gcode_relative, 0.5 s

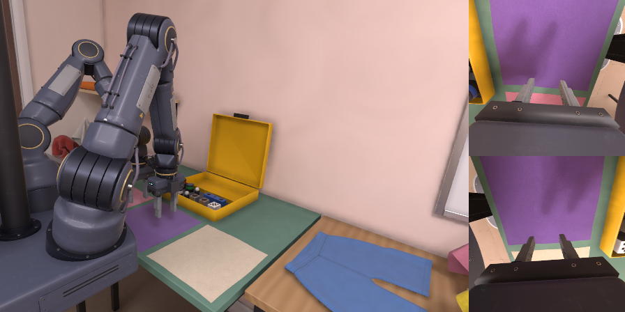R 339 -77 74, -1 -1 -100, 100 -2 -1, 50. L 344 83 67, -1 0 -100, -100 1 1, 51. Base. Camera -195 -719 502, 78 56 -27, 60 -79 8

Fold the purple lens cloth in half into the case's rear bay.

T1 G91 G1 X-0.2 Y0.0 Z-34.8 A0.2 B-0.4 C0.2 S50.1
T2 G91 G1 X-1.6 Y0.9 Z-28.0
